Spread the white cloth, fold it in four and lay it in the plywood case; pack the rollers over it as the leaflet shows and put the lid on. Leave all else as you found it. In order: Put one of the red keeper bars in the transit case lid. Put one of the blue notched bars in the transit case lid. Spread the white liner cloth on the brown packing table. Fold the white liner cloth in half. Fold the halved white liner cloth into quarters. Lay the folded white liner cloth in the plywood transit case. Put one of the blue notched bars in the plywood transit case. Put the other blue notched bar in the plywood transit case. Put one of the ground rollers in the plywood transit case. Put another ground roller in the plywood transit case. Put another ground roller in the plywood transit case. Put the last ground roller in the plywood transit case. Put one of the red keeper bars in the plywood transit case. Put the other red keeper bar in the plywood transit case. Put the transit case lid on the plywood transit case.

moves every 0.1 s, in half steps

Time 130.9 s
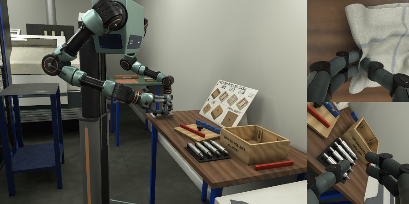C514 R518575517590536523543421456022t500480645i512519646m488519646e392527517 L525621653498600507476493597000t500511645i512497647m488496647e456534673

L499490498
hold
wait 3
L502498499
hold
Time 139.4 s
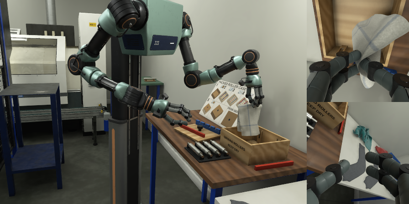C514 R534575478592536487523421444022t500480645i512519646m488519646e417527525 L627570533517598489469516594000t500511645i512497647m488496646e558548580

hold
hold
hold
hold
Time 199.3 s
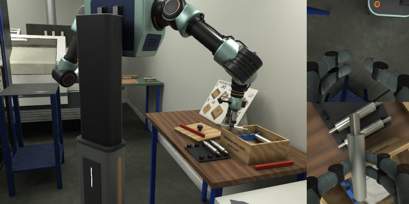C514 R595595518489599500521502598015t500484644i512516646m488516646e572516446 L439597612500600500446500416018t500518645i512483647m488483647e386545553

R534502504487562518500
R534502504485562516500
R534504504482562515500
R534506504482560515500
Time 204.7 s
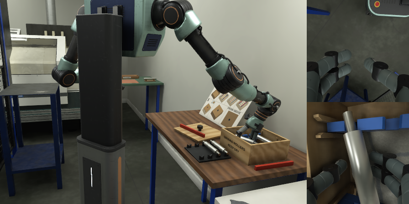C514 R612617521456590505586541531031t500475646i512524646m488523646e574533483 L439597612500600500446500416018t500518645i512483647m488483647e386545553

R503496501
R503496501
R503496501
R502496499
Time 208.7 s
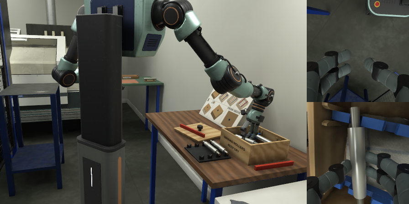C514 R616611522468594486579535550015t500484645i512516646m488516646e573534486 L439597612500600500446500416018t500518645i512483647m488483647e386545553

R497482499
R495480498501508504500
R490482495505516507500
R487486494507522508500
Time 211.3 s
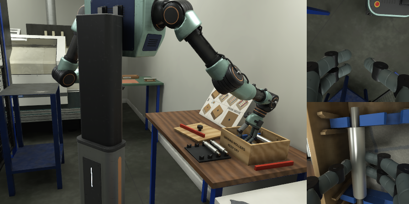C514 R612614520458591497587541528015t500484645i512516646m488516646e573533482 L439597612500600500446500416018t500518645i512483647m488483647e385545553

Rt500499500i500501500m500501500
Rt500498500i500502500m500502500
Rt500497500i500503500m500503500
Rt500497500i500503500m500503500
hold
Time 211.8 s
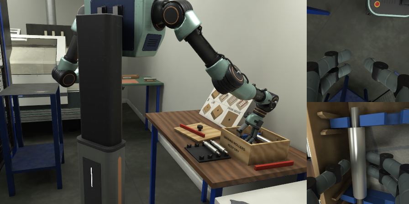C514 R612614520458591497587541528025t500479645i512521647m488521647e573533482 L439597612500600500446500416018t500518645i512483647m488483647e386545553

Rt500498500
Rt500498500
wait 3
R513466500t500497501i500503500m500502500
R523436500499500498500
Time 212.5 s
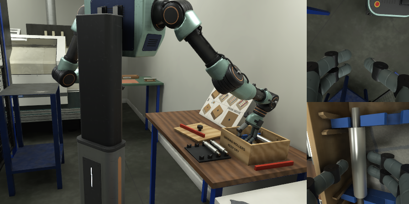C514 R612614520458591497587541528027t500477645i512522647m488522647e574532481 L439597612500600500446500416018t500518645i512483647m488483647e386545553

R506438498500500489500t500498500i500502500
R475456496502500482500
R455464493505500479500
R453466494504500477500t500502500i500498500m500499500
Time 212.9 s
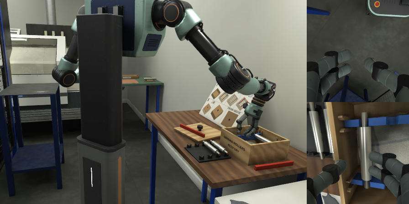C514 R612602520467594498590532528032t500475645i512524647m488523647e573529466 L439597612500600500446500416018t500518645i512483647m488483647e385545553

R438474493505500474500t500504499i500497499m500496499
R419486496508500469500t500501500i500498500m500499500
R406492495507500467500t500498500i500501500m500502500
R404504495506500466500i500502500
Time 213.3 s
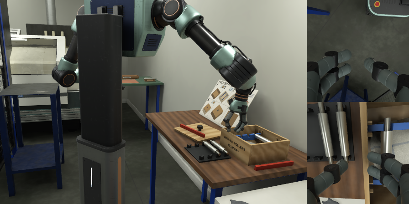C514 R596598519491600502595508529028t500477645i512522647m488522647e569520448 L439597612500600500446500416018t500518645i512483647m488483647e386545553

R405518497508500465500
R408528498508500465500
R416530499507500467500
R427532500504502471500
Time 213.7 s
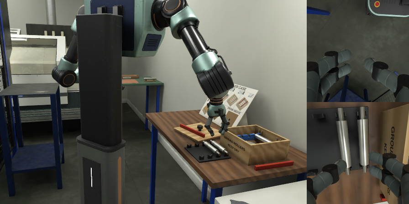C514 R577604518516598507594482529032t500475645i512524647m488524647e545530440 L439597612500600500446500416018t500518645i512483647m488483647e386545553

R440530499503502473500
R463518499502500482500
R487506499
R502502499
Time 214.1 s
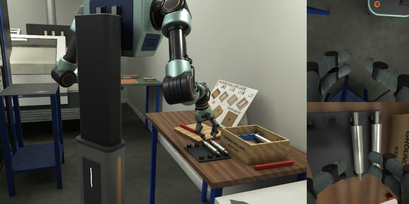C514 R569608519529595509591470528032t500475645i512524647m488524647e522537442 L438597612500600500446500416018t500518645i512483647m488483647e386545553

hold
hold
hold
hold
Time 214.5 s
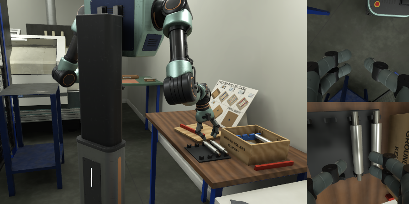C514 R570608518528595509591470528032t500475645i512524647m488524647e522537442 L439597612500600500446500416018t500518645i512483647m488483647e386545553

hold
hold
R502500499
hold
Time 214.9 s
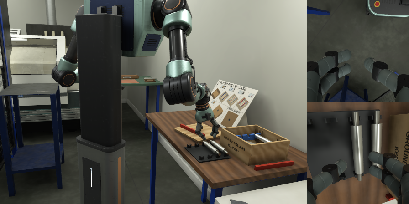C514 R570608518529595509591470528032t500475645i512524647m488524647e522537442 L439597612500600500446500416018t500518645i512483647m488483647e386545553

hold
R503512501
R510532503
R514546503
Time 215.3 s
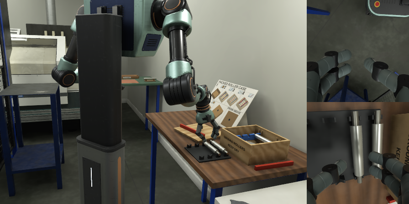C514 R571611519528596508591470528032t500475645i512524647m488524647e522538443 L439597612500600500446500416018t500518645i512483647m488483647e386545553

R515550505
R514548503
R512540504
R507524502
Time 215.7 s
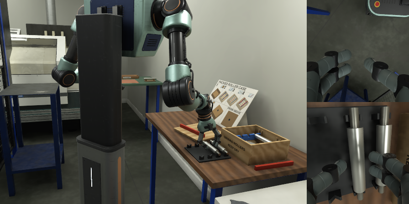C514 R574622520528596509591470528032t500475645i512524647m488524647e522541448 L439597612500600500446500416018t500518645i512483647m488483647e386545553

R502508499
hold
Ri500499500m500498500
Rt500505500i500495500m500494500
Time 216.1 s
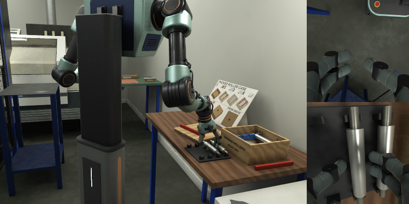C514 R574623520528595509591470528032t500475645i512524647m488524647e522541449 L439597612500600500446500416018t500518645i512483647m488483647e386545553

hold
Ri500495500m500494500
Rt500504500i500495500m500494500
Rt500504500i500495500m500494500
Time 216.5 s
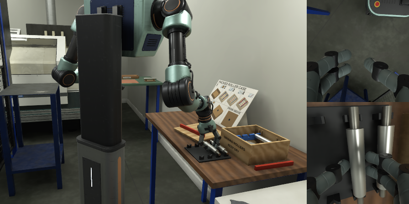C514 R574623520528595509591470528021t500480645i512518647m488517647e522541449 L439597612500600500446500416018t500518645i512483647m488483647e386545553

Rt500504500i500495500m500499499
Rt500507498i500495498m500493497
Rt500519492i500486494m500483493
Rt500529484i500477489m500475489
Rt500531482i500475488m500473487
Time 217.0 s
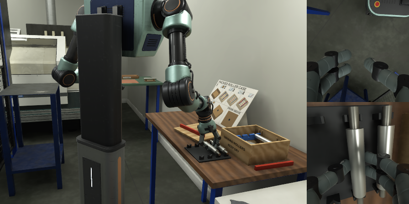C514 R574623520528596509591470528015t500483645i512515646m488515647e522541449 L439597612500600500446500416018t500518645i512483647m488483647e386545553

Rt500531482m500473487
Rt500530483i500475488
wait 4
R500496500
hold
hold
R500490500
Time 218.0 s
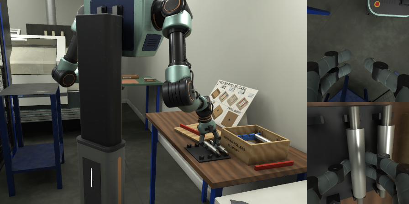C514 R574623520528596509591470528015t500483645i512515646m488515647e522541449 L439597612500600500446500416018t500518645i512483647m488483647e386545553

R500460500
R506430500
R532406501501500502500
R561402503501500504500
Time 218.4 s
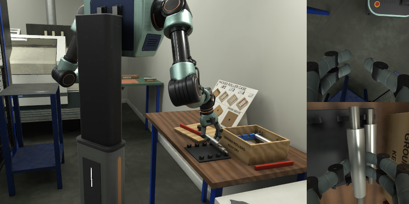C514 R575613520528595509591470528015t500483645i512515646m488515647e530537444 L439597612500600500446500416018t500518645i512483647m488483647e386545553

R584410507502500506500
R595424509500500506500
R607444513500500506500
R619466515501500508500
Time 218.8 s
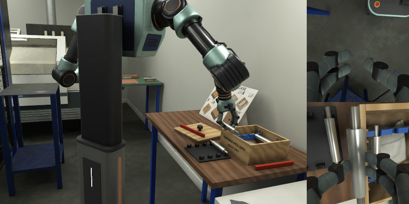C514 R597595522524597510593474528015t500483645i512515646m488515647e563520441 L439597612500600500446500416018t500518645i512483647m488483647e386545553

R630486515501500508500
R627506514503500507500
R614520513504500505500
R600524511503500503500
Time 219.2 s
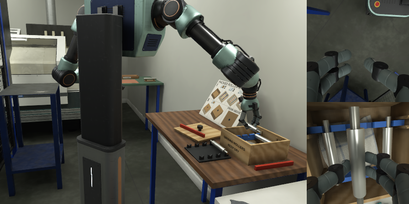C514 R624596525518598511594480527015t500483645i512515646m488515647e573521453 L439597612500600500446500416018t500518645i512483647m488483647e386545553

R565518508503498501500
R525506504
hold
hold
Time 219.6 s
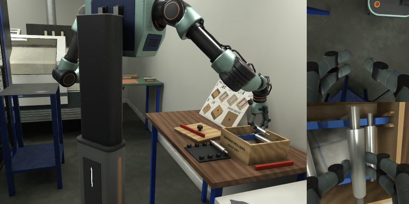C514 R633599527516598512594481528015t500483645i512515646m488515647e573525459 L439597612500600500446500416018t500518645i512483647m488483647e385545553

hold
R497496499
hold
R497498499
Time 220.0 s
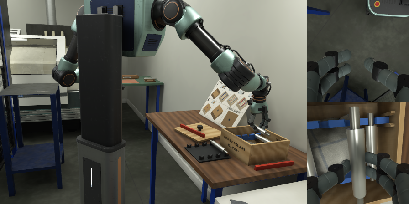C514 R633599526517598512594480528015t500483645i512515646m488515647e573525459 L439597612500600500446500416018t500518645i512483647m488483647e386545553

hold
hold
R496498500
R494518500
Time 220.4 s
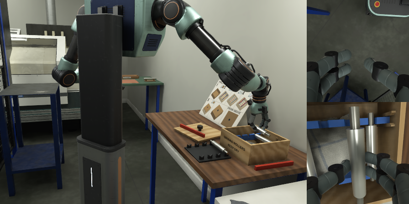C514 R633600526517598512594480528015t500483645i512515646m488515647e573525459 L439597612500600500446500416018t500518645i512483647m488483647e386545553

R494536502
R494542502
R496536501
R497526497
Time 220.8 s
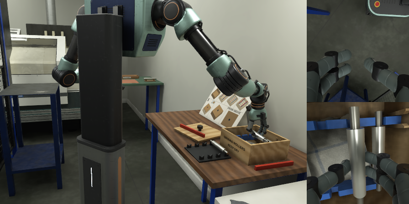C514 R632607527517598512594480528015t500483645i512515646m488515647e569531463 L439597612500600500446500416018t500518645i512483647m488483647e386545553

R498516494
R499512496493500498500
R497512499488500496500
R496512501490500495500
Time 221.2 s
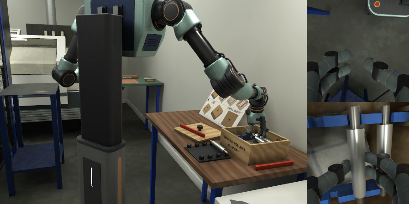C514 R632613526518598508594481529015t500483645i512515646m488515647e568534467 L439597612500600500446500416018t500518645i512483647m488483647e385545553

R496512501
hold
R496498500
hold
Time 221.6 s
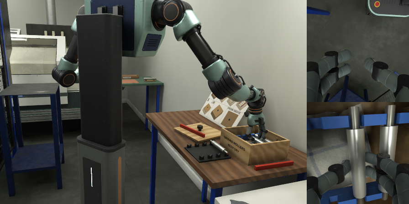C514 R632615526519598506594480529015t500484644i512515646m488516647e567535469 L439597612500600500446500416018t500518645i512483647m488483647e386545553

hold
R497498499t500523489i500480491m500479491
Rt500508497i500493498m500493498
Rt500499500i500501500m500501500
Rt500498500i500502500m500502500
